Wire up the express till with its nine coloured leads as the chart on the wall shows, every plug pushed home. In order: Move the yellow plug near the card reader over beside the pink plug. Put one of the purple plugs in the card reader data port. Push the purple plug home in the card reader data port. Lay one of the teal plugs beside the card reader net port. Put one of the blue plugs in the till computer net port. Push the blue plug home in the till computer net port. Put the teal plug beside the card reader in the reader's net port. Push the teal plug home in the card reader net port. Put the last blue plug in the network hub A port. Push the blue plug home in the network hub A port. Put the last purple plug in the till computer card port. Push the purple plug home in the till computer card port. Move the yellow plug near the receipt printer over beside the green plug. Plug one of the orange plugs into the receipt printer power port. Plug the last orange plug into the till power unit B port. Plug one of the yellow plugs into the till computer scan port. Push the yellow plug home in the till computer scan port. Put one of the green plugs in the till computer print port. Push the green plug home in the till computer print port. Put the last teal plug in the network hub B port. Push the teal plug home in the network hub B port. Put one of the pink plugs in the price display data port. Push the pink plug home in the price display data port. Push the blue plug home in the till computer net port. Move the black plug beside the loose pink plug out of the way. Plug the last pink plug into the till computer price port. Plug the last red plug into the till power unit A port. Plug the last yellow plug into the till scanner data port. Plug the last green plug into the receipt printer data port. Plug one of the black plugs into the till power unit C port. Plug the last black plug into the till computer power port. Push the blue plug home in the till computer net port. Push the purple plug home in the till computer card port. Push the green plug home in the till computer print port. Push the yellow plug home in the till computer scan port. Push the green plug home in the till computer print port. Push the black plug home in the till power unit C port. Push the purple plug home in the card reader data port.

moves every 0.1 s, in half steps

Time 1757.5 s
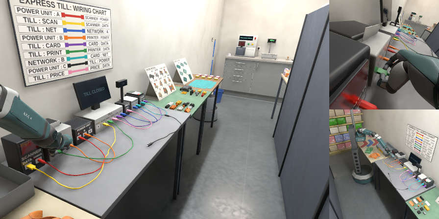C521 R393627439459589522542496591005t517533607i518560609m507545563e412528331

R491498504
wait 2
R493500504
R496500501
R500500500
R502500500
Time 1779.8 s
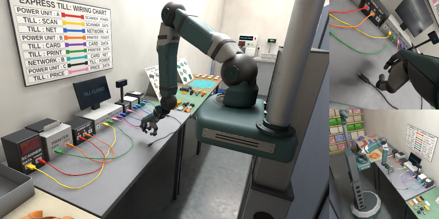C521 R486625486506600507419501558010t518529607i517565608m507543574e510483468

hold
hold
hold
hold
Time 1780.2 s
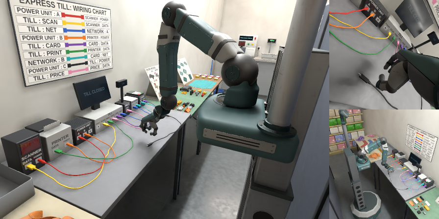C521 R486624485506600507419501558010t518529607i517565608m507543574e509483468

hold
hold
hold
hold
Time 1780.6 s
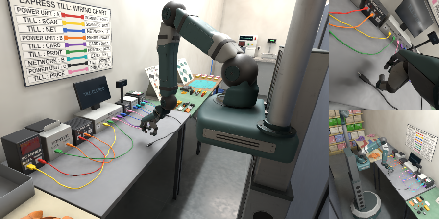C521 R486624485505600507419500558010t518529607i517565608m507543574e509483468

R505512486
R511524470499498502500
R512530464
R512532464498498500500
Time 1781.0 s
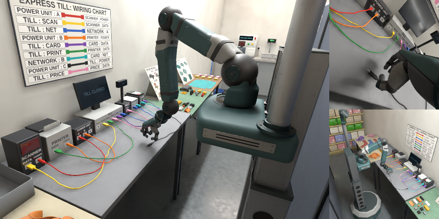C521 R488629479504600506418500557010t518529607i517565608m507543574e506488468

R510532475498498500500
R505530486
R500526494
R500520498
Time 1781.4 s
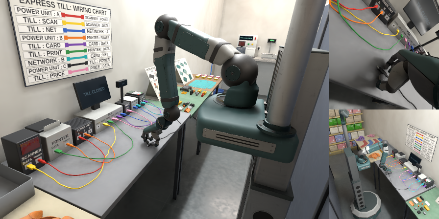C521 R489635477504600505418500557010t518529607i517565608m507543574e503495469

R500510500
R500504500
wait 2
Rt500504500i501496501
hold
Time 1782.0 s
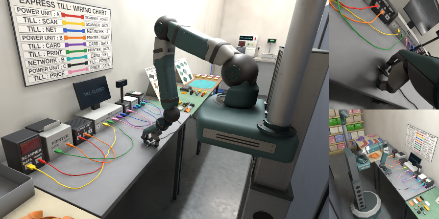C521 R489636477504600506418500557009t518530606i518564607m507543574e502496470

Ri500496501
Rt500503500i500496501
Ri500496501
Rt500498500i501495501
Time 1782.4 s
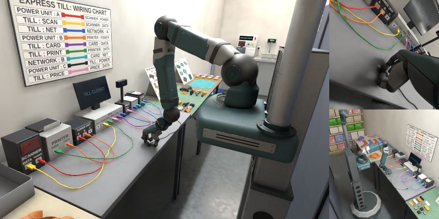C521 R489636477504600506418500557002t518534607i518559608m507543574e502496470

Ri500499500
Rt500501498i500499499
Rt500504498i500498498m500500497
Rt501507497i501495498
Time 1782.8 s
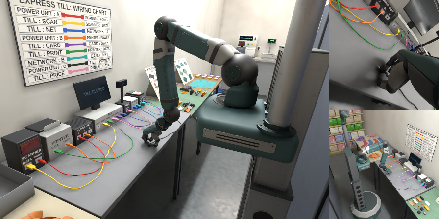C521 R489636477504600506418500557003t518533606i519558607m507543574e502496470

Rt501505498m500500497
Rm500500497
Rm500500497
Rm500500497
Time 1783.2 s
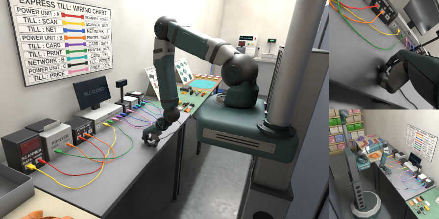C521 R489636477504600506418500557000t518535605i519557607m507543569e502496470

Rt500505499m500500497
hold
Ri501495499m500500497
hold
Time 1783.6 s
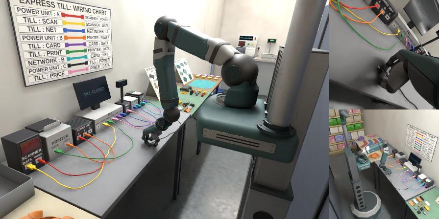C521 R489636477504600506418500557000t518535606i519557607m507543567e502496470

hold
Rt500505498m500501498
R502502500495508503500
R502502500488520509500
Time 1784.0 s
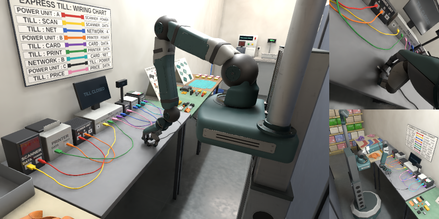C521 R489636477503600504419500559001t518535606i519556607m507544564e502496470

R502502500485530514500
R502502500483532515500
R502502501484534516500
R502502501484534518500
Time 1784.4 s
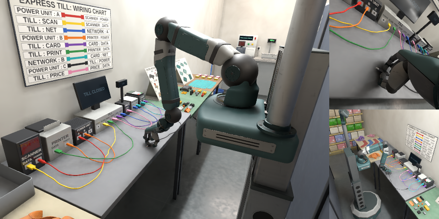C521 R489636476491599493435499576001t517535606i519556608m507544563e503497471

R502502501484532520500
R502502500486532520500
R502502500487530522500
R502502500489530523500
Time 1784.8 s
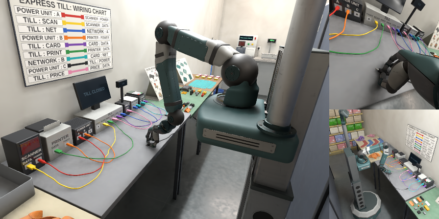C521 R488636476474596487454499589000t517535606i519557608m507544563e503501473

R502502500489528523500
R502504500490526525500
R502504500492526527500t502504498i500495497m500501499
R502504500492524527500
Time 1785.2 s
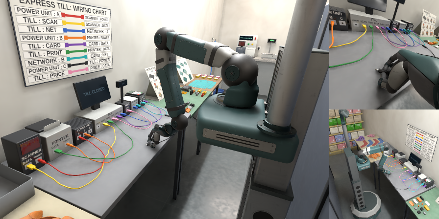C521 R488636476455588488472499596000t517535606i519557608m507545563e502507474

R502504500492522527500
R502504500493522529500
R502502500495516522500
R502502500497508511500
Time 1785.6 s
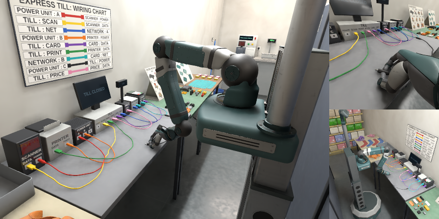C521 R488636476438578492486500599001t518535606i519556607m507545562e501515476

hold
hold
hold
Rt501507497i501493496m500499501
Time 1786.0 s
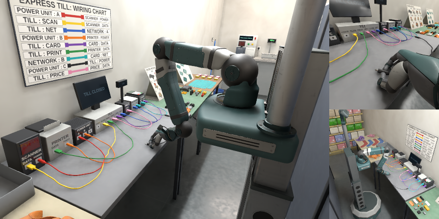C521 R488636476437577492488500599001t518535606i519556607m507545562e501516476

R500500500t502517491i503485490m500499502
R500490500t504526483i506477482
R500478500t504528480i506476480
R500472500i506475480m500501499
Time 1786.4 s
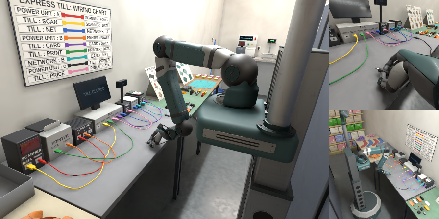C521 R488634476437577492488500599000t518536605i519556607m507544564e501514476

R500474500
R498484500t505527480
hold
hold
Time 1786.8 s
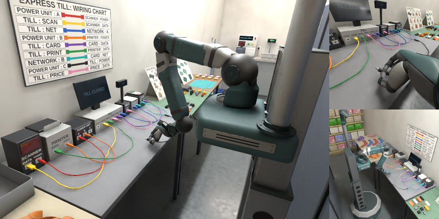C521 R487630476437577492488500599000t518537606i519556607m507545563e502510475

hold
R488484501496502501500
R472466503490502500500
R458450504484504500500
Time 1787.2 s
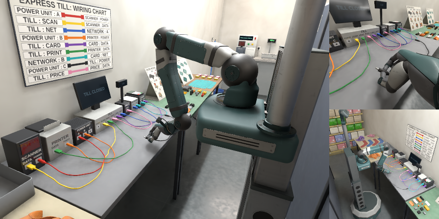C521 R485626476436576490488504599000t518537606i519556607m507545563e502504473

R448444505477506498500
R436452508472508497500
R426466508470510495500
R418482508467512492500
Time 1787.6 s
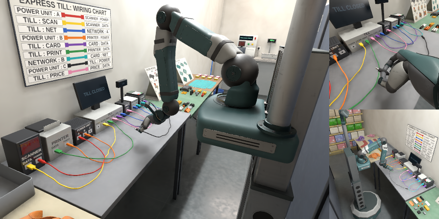C521 R474617477436575480493520598000t518537606i519556607m507545563e504485464

R409492508467514490500
R407498507466516488500
R405498507467518485500
R405500509469520483500
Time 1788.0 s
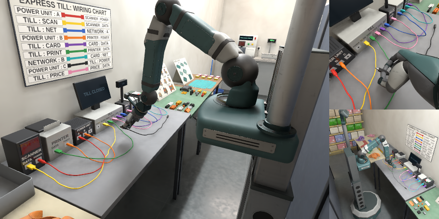C521 R454616478439573469506544590000t518537606i519556607m507545563e502481457

R405502509470520481500
R407506507475520482500
R409510506479518483500
R421516507484514485500
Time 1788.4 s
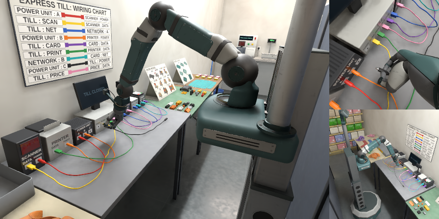C521 R431617480444574462528560575000t518537606i519556607m507545563e496487454

R436518508489510490500
R450526506494508493500
R463534507497504497500
R473538507498502499500
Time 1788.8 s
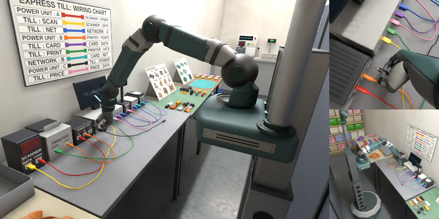C521 R419622482446575461536562570000t518537606i519556607m507545563e491499454

R481534507
R491520504i507474478
hold
hold
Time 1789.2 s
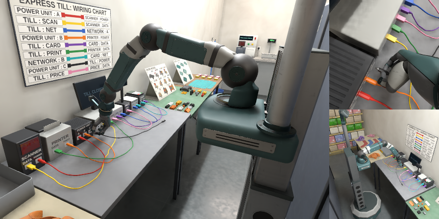C521 R417627482446575461536562569000t518537606i519556607m507545563e489504455

hold
R495500505
R490498509500500500500
R489498507
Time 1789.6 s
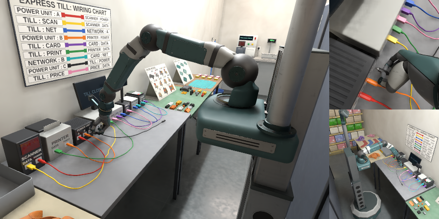C521 R416627483446575461536562569000t518537606i519556607m507545563e489505455

R493500504
R493500504
R493500504
hold
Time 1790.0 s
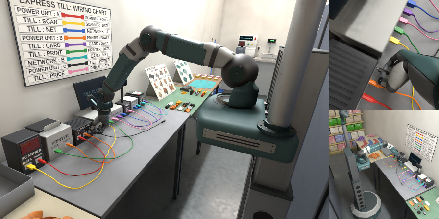C521 R414627484446575461536562569000t518537606i519556607m507545563e489506455

hold
hold
R493498504
R491498504
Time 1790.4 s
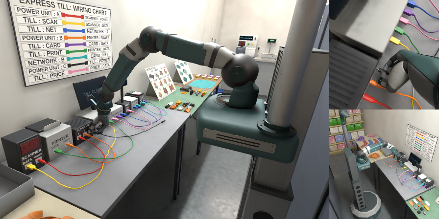C521 R414627484446575461536562569000t517537606i519556607m507545563e489507455

R489496505
R489496507
R489496507
R489496507
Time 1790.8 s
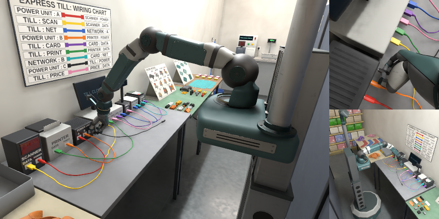C521 R414627485446575461537562569000t516537606i519556607m507545563e489507455

R487498507
R485498506
R485496506
R485494506
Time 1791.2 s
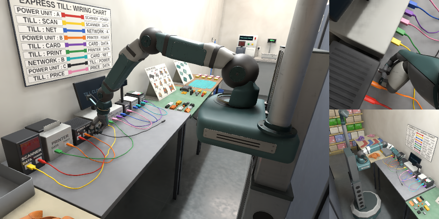C521 R413627485446575461537562569000t516537606i519556607m507545563e489508456

R483494506
Rt506527479i506474479
hold
hold
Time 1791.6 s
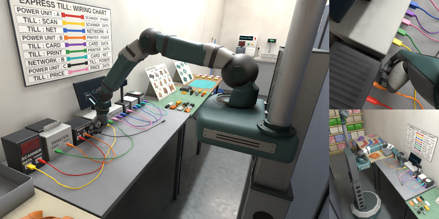C521 R412627485446575461537562569000t515537606i519556607m507545563e489508456

R497498503
R500500502
R502500501
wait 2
Rt505521485i505479485
Rt501508496i501492496
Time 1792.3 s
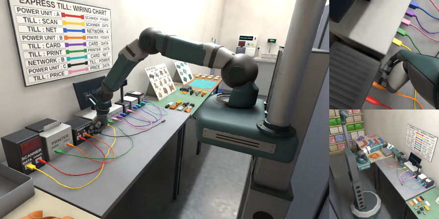C521 R413627485446575461536562569000t516537606i519556607m507545563e489508456

Rt500499500i500501500
Rt500497500i500503500
Rt500496500i500505500
Rt501494501i499507500m500499505
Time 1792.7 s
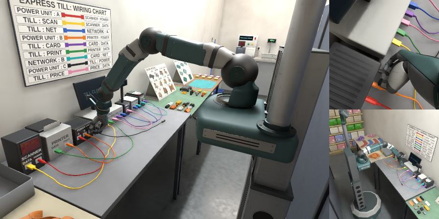C521 R413627485446575461536562569004t516533606i519559608m507545563e489508456

Rt502494501m500500506
Rt501498500i499503500m500500506
Rt501501499m499500506
hold
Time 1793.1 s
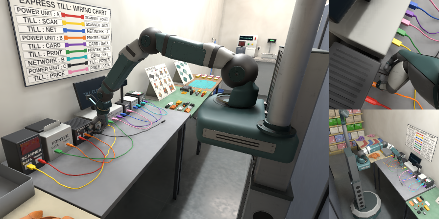C521 R413627485446575461536562569011t517529607i518564608m507545570e489508456

Rm500499504
Rm500500502
hold
Rm500500501
R502498500
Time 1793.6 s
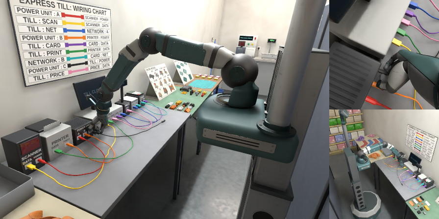C521 R413627485446575461536562569009t517530606i518564608m506544574e489508456

R509490504
R518480508
R524474506
R525476502500500500500
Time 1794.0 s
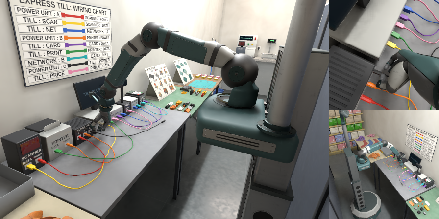C521 R416624486446575462536562569009t517530606i518564608m506544574e491503456

R515486500
R504496501
hold
hold
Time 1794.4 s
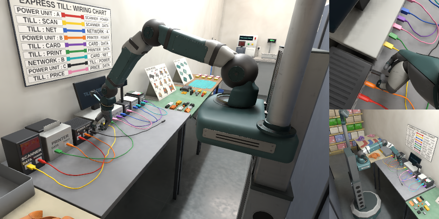C521 R418622486446575462537562569009t517530606i518564608m506544574e491500456

R514484497t500498500i500501500
R528468495500498500500
R539464499502496500500
R548472502504492499500
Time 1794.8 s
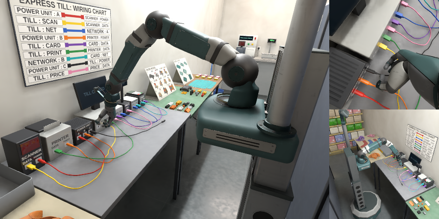C521 R424616486447575461535561571011t517529606i518565608m506544574e494493456

R557480515508484500500
R568486526513476501500
R579490544519466501500
R585492559525456500500
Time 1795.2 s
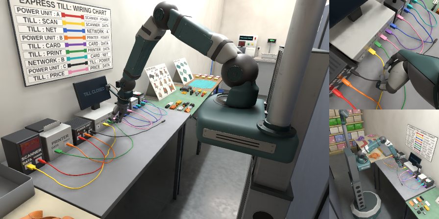C521 R440613493454579460518553583011t517529606i518565608m506544574e501485460

R585494569531450499500
R583496576534446496500
R581498579537446491500
R582498581538446488500
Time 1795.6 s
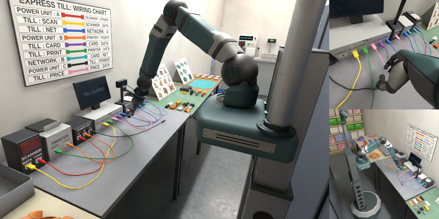C521 R458613509473590467484530594011t517529606i518565608m506544574e511481468

R581498579540448486500
R581498577541448484500
R581500577542450479500
R581500577541452475500
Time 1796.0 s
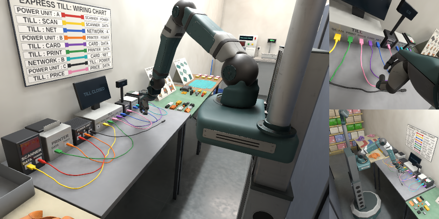C521 R476613526495599490452506587011t517529606i518565608m506544574e519480475

R583500576543454473500
R582502574542454471500
R581510570541458467500
R577520567539462467500
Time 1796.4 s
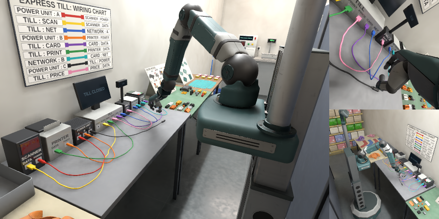C521 R494614542515596522426496567011t517529606i518565608m506544574e527482482

R571532561535468468500
R565542552530474472500
R551542539523480476500
R538532528516486482500
